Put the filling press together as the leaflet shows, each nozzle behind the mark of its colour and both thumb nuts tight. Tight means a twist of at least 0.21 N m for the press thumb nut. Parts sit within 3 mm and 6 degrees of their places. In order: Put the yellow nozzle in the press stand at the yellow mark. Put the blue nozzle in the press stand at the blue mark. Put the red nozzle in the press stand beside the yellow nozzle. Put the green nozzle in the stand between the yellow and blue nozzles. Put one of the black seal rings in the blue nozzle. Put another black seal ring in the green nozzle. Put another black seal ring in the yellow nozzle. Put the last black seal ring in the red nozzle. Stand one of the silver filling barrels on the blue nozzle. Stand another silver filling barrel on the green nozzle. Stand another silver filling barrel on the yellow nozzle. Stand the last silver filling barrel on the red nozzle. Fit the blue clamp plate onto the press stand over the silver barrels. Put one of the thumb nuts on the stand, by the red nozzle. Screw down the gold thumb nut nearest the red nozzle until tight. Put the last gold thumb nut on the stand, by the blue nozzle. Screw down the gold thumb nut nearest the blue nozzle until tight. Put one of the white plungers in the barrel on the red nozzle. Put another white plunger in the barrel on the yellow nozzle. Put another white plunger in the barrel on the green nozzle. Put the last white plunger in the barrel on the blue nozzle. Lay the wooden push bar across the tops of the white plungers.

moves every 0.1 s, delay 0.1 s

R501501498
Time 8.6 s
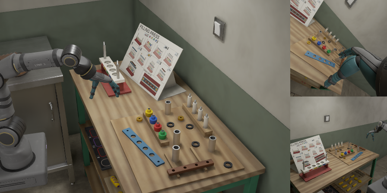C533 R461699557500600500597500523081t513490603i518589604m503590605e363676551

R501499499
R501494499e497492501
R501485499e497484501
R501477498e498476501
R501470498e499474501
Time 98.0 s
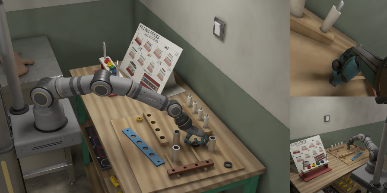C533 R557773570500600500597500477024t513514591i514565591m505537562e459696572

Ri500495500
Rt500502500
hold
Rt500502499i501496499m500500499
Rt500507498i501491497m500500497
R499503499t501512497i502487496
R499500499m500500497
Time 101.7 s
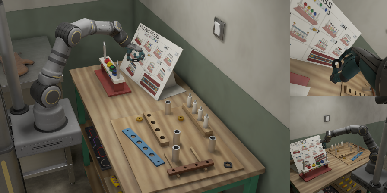C533 R485726685499600500600501509019t514518591i515560592m505538553e420660612

R452513545501495500500
R451518543500496500500
R451521542500496500500e495525534
R452523539500496500500
R455524536501496500500
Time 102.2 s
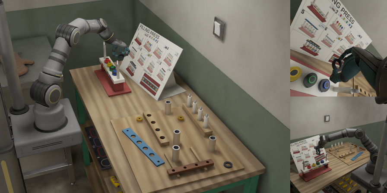C533 R464732705499600499599501515019t514518591i515560592m505538553e417667624

R463526529501496500500
R473529520
R485526511500498500500
hold
R497507499
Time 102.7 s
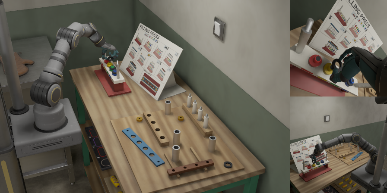C533 R452743716499600499598501519019t514518591i515560592m505538553e415674631

hold
hold
Rt502514496
hold
hold
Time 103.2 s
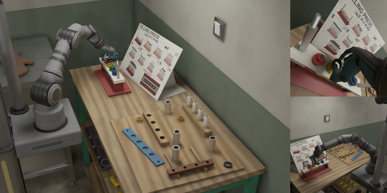C533 R451744716499600499598501520019t514517591i515560592m505538553e415674631

hold
R499499497
hold
hold
R499500497
hold
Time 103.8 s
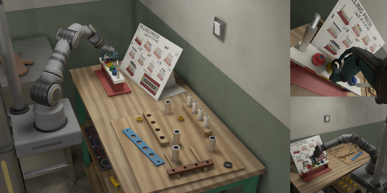C533 R451744716499600499598501520019t515517591i515559592m505538553e415674631

hold
R499501497502500500500
R499503496503500501500
R500504496
R500504496502500500500
hold
R499503498
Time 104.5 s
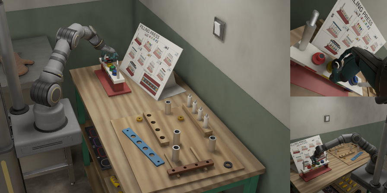C533 R451745716499600502598501519019t515517591i515559592m505538553e415673630

R499504498
R499506498
R499507498
R499508498
R499508498
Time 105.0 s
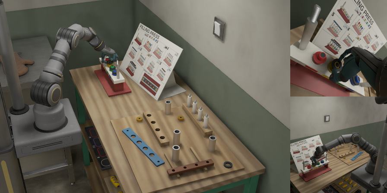C533 R451747716499600502598501520019t515517591i515559592m505538553e415674631

R499507497
hold
hold
hold
Rt500511496i501489495
Rt500504499i500496499
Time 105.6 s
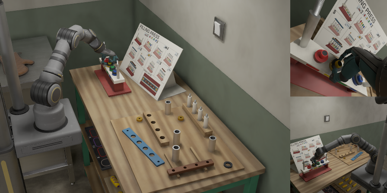C533 R451749715499600503598500520019t515517591i515559592m505538553e415674631

Rt500499500i500501500
Rt500498500
R500501498t499497500i500502500
Rt499497500i500502500
Rt499495500i499506500m500500502
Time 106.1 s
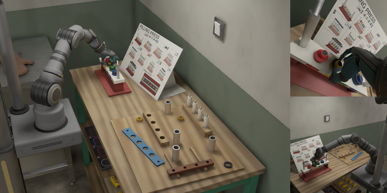C533 R451750716499600503598501520022t515515591i515562592m505538553e415674631

Rt498495500i499507500m500499505
Rm500498506
Rt499499500m500499506
R499498498i499501499m500500505
R500488497
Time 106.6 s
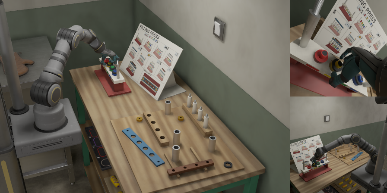C533 R451750716499600503598501520030t513510591i514569592m505536559e415674631

R504478496
R518474489500501500500m500500501
R534477481500502500500
R550485473500503500500
R557492468500503500500
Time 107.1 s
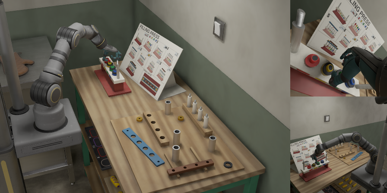C533 R459741712499600503598501518030t513510591i513569591m505536562e418670627

R560497465500503500500
R559499461500503500500
R555499455500504500500
R551498450
R545498445500504500500e514493479
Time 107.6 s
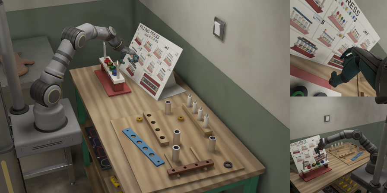C533 R484740697499600502599501513030t513510591i513569591m505536562e425667619

R540499442499503499500e512492477
R536499439499504499500
R532501439
R527509445500503500500
R521517454500503500500
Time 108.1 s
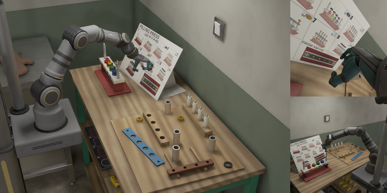C533 R500740672500600502600500509030t513510591i513569591m505536562e428662607

R513516471
R506509485
hold
hold
hold
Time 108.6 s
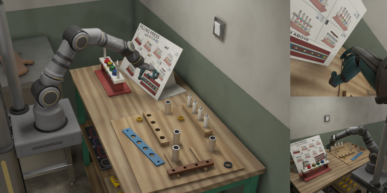C533 R505744663500600502600500507030t513510591i513569591m505536562e429662606

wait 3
R499500499
hold
hold
R500500499 B500497500
B500490500
B500478500
B500466500
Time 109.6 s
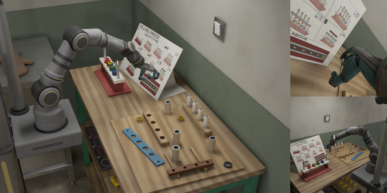C533 R506744660500600501600500506030t513510591i513569591m505536562e431662602

B500455500
B500447500
B499440500
B499435499
B499432499
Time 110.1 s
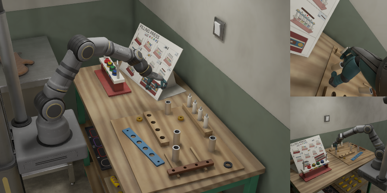C533 R515744636500600502600500506030t513510591i513569591m505536562e439662582

B499432500
B499433500
B500437500
B499440500
B497451500
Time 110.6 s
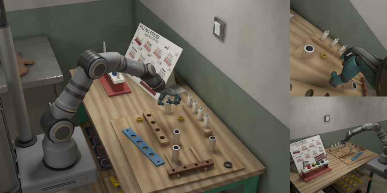C533 R530744601499600502600500506030t513510591i513569591m505536562e453662545

B497461500
B498472500
B499484500
hold
hold
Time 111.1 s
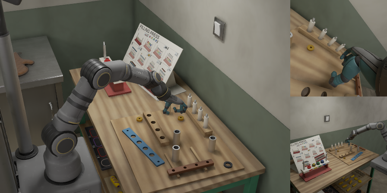C533 R533744588500600502600500506030t513510591i513569591m505536562e458663532

hold
hold
R510494487500501500500
R522490476
R536494463500502500500
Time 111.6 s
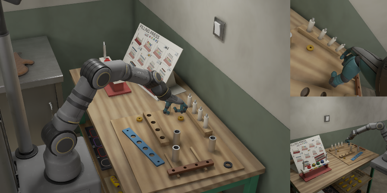C533 R536743586500600501600500506030t513510591i513569591m505536562e458662531

R543504456500503500500
R546512452500503500500
R548514451500503499500
R548515450500503499500
R548516450500503499500
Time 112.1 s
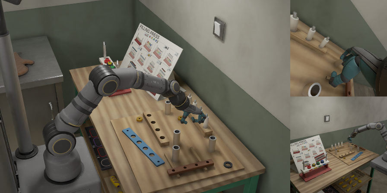C533 R556746567500600501600500502030t513510591i513569591m505536562e467668526

R548516450500503500500
R547516451500503500500
R547517451500503499500
R546521452500503499500
R541528457500503499500
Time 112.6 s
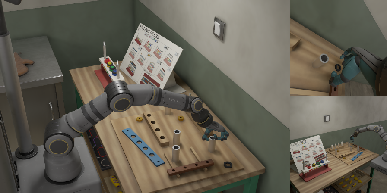C533 R577753546499600501600501497030t513510591i513569591m505536562e480681518

R534535464499503499500
R523538475
R513536485500502499500
R504525494
R500513498
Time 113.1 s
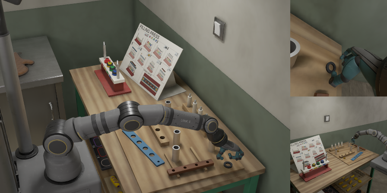C533 R587767536500600500600500494030t513510591i513569591m505536562e487697516

hold
hold
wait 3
R497501499
hold
hold
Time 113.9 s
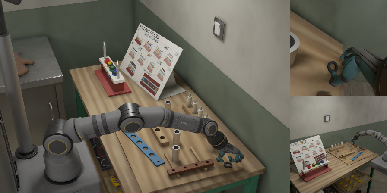C533 R587768536500600500600500494030t513510591i513569591m505536562e487697516

hold
hold
R498506501
R497511502
R497515502
R498514501
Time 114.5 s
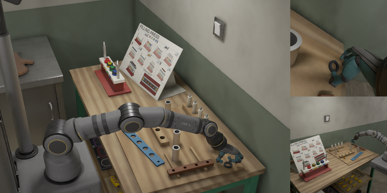C533 R587770537500600500600500494030t513510591i513569591m505536562e487698516

R498510499
hold
Rt499500500
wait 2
Rt501506500i501495501
hold
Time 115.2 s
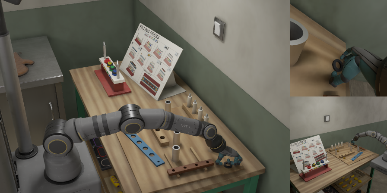C533 R586773537500600501600500494029t513511591i513569591m505536562e488700517

Ri501495500
Ri500495500
R498503499i500495500
Ri500495501
Rt500499500i500498500
Rt500505499i501494498m500500498
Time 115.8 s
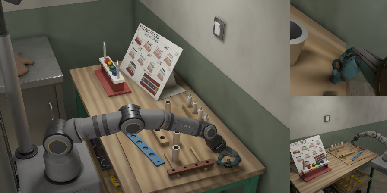C533 R587773537501600501600500494021t514515591i514561591m505536562e488700517

Rt501511497i502489496m500500497
Rt501513497i502489496
R498500499t501514496i502487495m500500497
R498495499t501515496m500500497
R498487499i502486495
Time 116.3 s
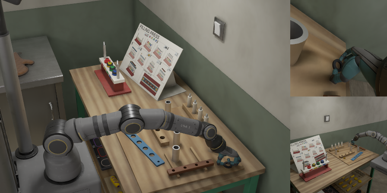C533 R586773537500600500600500494019t513517591i514560591m505536558e488699517

R497475500m500500497
R492465505500498500500
R485456513500495500500e490467496
R475455523500493500500m500500498e485460498
R467459532500492500500e480458502
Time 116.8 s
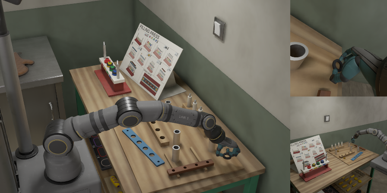C533 R583758541500600500600500498019t513517591i514560591m505537555e484687515

R460467539500492500500e477461507
R456474544500491501500m500501499
R454481545500491501500
R453485547500491501500
R452489547500491501500
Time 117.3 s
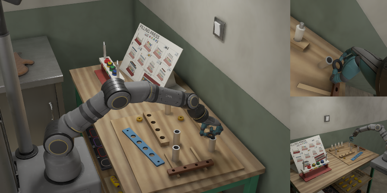C533 R565747559500600500599500511019t513517591i514560591m505537553e473672519

R452490547500491500500
R452490547500491500500
R452490547500492500500
R452490547500492501500
R453491546500491501500
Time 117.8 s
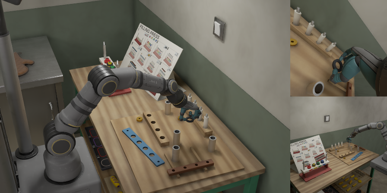C533 R545742580501600500597499523019t513517591i514560591m505537553e463664526

R456497543500492501500
R462507537500493500500
R472512527500495500500
R484510514
hold
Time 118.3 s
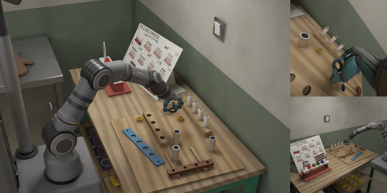C533 R531744595500600500595500532019t513517591i514560591m505537553e458662531

hold
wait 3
R500500498
R501501498
hold
hold
